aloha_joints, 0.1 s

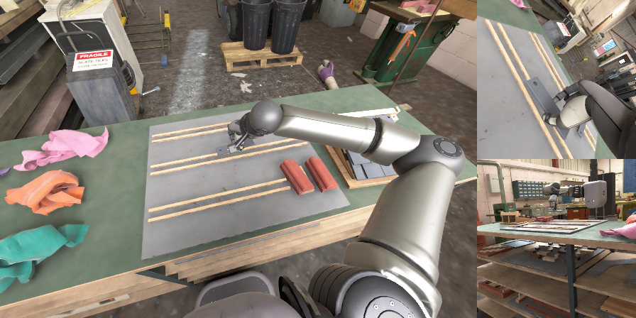R joints 103 60 83 121 -110 -64 49, 492 -107 931, 2 1 -100, 95 30 2, 13, tips 13 22 104, 13 58 105, 6 37 53, -8 36 46. Torso joints 692. Base. Head -14 53. Camera 123 -20 1357, 59 -15 -80, -25 -97 0
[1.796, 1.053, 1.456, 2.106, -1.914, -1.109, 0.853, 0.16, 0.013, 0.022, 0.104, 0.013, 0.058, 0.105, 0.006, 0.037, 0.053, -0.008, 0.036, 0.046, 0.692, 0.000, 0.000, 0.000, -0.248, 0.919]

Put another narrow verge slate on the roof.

[1.864, 1.226, 1.439, 2.156, -1.929, -1.229, 0.960, 0.01, 0.014, 0.040, 0.098, 0.016, 0.039, 0.099, 0.006, 0.037, 0.053, -0.008, 0.035, 0.047, 0.692, 0.000, 0.000, 0.000, -0.247, 0.919]
